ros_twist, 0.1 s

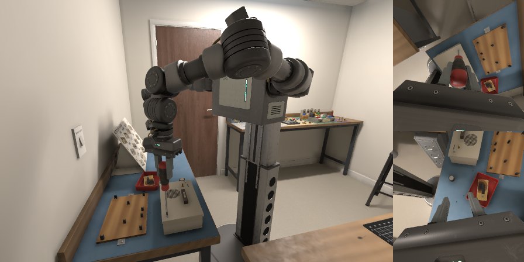R 424 -249 213, -4 57 -82, 100 7 0, 44. L 573 151 235, 0 0 -100, 50 -86 0, 29. Base. Camera 762 637 518, -52 -81 -27, -84 54 0

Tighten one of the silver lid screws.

right_twist: {linear: {x: 0.000, y: 0.000, z: 0.000}, angular: {x: 0.00, y: 0.00, z: 0.00}}
right_gripper: {position: 0.044}
left_twist: {linear: {x: 0.000, y: 0.000, z: 0.000}, angular: {x: 0.00, y: 0.00, z: 2.24}}
left_gripper: {position: 0.001}
cmd_vel: {linear: {x: 0.000, y: 0.000}, angular: {z: 0.00}}
